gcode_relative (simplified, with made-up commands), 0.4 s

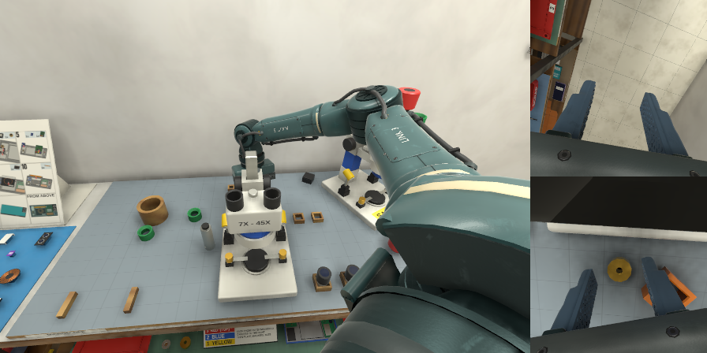R 486 -376 850, -19 7 -98, 36 93 0, 46. L 343 272 996, 1 0 -100, -87 50 -1, 47. Base. Head -42 38. Camera 94 -58 1332, 59 -53 -61, -67 -75 0

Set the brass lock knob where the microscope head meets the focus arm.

T1 G91 G1 X-4.0 Y2.2 Z-22.0
